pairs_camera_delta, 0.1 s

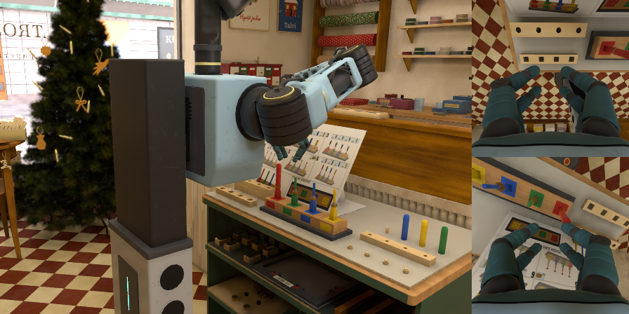R 171 -3 1295, -2 97 23, -87 -13 48, 32, tips 18 -24 131, 19 24 131, -19 23 131, -19 -23 131. L 15 -33 1408, -1 98 22, 61 18 -77, 30, tips 18 23 131, 19 -23 131, -19 -23 131, -19 23 131. Base. Camera 481, 1 -97 -23

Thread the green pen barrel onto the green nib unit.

R: position x=+53 y=+10 z=-41 rotation rx=+0.2 ry=-20.9 rz=-4.8 grip=-1 thumb thumb_x=+0 thumb_y=+0 thumb_z=+0 index index_x=+0 index_y=+0 index_z=+0 middle middle_x=+0 middle_y=+0 middle_z=+0 ring ring_x=+0 ring_y=+0 ring_z=+0 | L: position x=+1 y=+0 z=+0 rotation rx=+0.0 ry=+0.0 rz=+0.1 grip=-1 thumb thumb_x=+0 thumb_y=+1 thumb_z=+0 index index_x=+0 index_y=+0 index_z=+0 middle middle_x=+0 middle_y=+0 middle_z=+0 ring ring_x=+0 ring_y=+0 ring_z=+0
